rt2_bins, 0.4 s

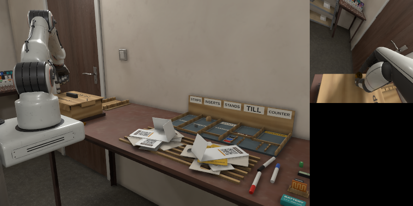R 492 670 151, 0 1 -100, 50 86 1, 9, tips 22 46 177, 22 88 178, 9 64 89, -15 61 79, -31 59 72. Base. Camera -315 -903 470, 73 63 -25, 65 -76 -2

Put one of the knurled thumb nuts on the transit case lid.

0 128 128 128 128 128 128 227 123 116 130 131 139 130 128 128 132 128 127 131 128 127 131 128 128 128
